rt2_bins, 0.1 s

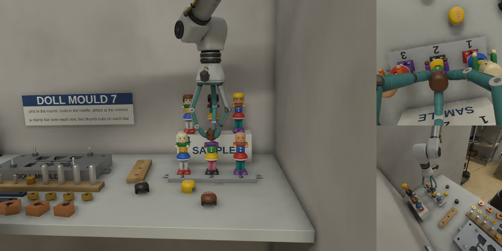R 328 -586 136, -1 2 -100, 84 54 0, 25, tips 0 -20 199, 16 9 199, -17 9 199. Base. Camera -541 -339 344, 96 -20 -20, -21 -98 -3

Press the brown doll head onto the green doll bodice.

0 128 128 127 128 128 128 239 128 128 128 128 128 128 128 128 128 128 128 128
